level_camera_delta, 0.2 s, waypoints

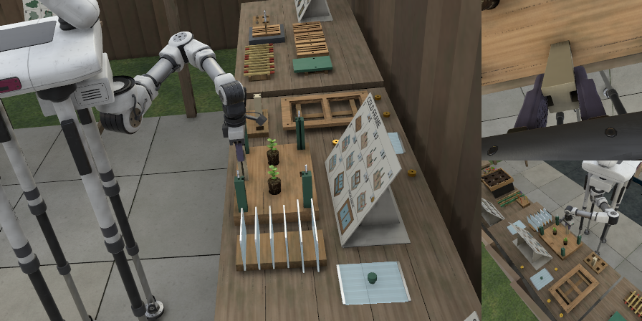R -105 920 1380, 1 100 0, -3 0 -100, 28. Base. Camera 1058, -6 56 82, 99 11 0

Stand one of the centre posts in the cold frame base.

R500505500500500500472 B500500500
